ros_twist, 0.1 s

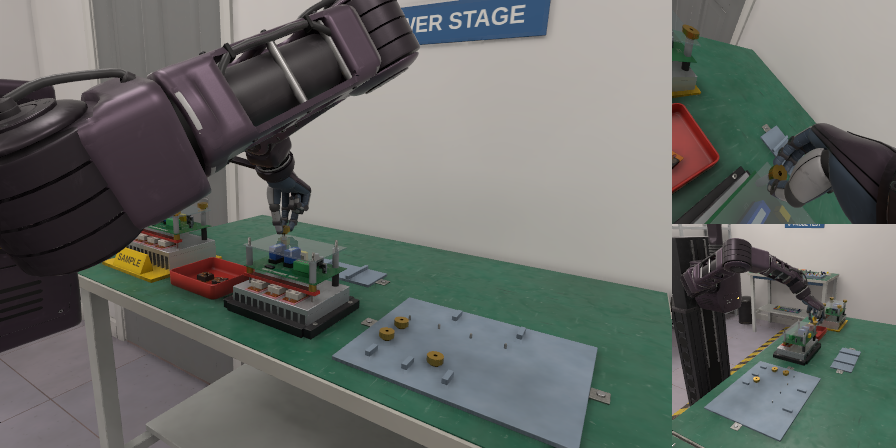R 519 39 128, 0 1 -100, 97 24 0, 14, tips 13 25 104, 20 51 105, 5 52 105, -8 36 47, -18 35 43. Base. Camera -59 -476 324, 80 55 -24, 57 -82 2

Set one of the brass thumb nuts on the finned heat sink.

twist: {linear: {x: 0.000, y: 0.000, z: 0.000}, angular: {x: 0.00, y: 0.01, z: -2.03}}
gripper: {position: 0.000}
thumb: {thumb_x: 0.000, thumb_y: 0.000, thumb_z: 0.000}
index: {index_x: 0.000, index_y: 0.000, index_z: 0.000}
middle: {middle_x: 0.000, middle_y: 0.000, middle_z: 0.000}
ring: {ring_x: 0.000, ring_y: 0.000, ring_z: 0.000}
little: {little_x: 0.000, little_y: 0.000, little_z: 0.000}
cmd_vel: {linear: {x: 0.000, y: 0.000}, angular: {z: 0.00}}
